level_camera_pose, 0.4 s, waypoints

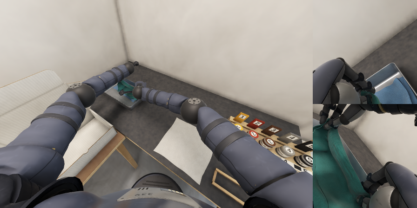R -126 540 580, -3 93 36, -9 -36 93, 0, tips 17 43 123, 24 56 126, 6 52 124, -10 43 56, -22 42 51. L -289 497 659, -24 96 15, 80 28 -53, 0, tips 14 -39 124, 25 -48 125, 6 -50 125, -10 -43 56, -22 -42 51. Base. Head 5 50. Camera 1436, 0 77 64, 100 0 0
R469635395497593536491464593000t500500500i500500500m500500500r500500500l500500500 L428624415476596515580528447000t500500500i500500500m500500500r500500500l500500500 B500500500 E500500

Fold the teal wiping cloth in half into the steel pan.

R469635395496593536490463593000t499514494i498490496m500494497 L428625415475596516580529447000t503481493i496509496m499509495 E501500
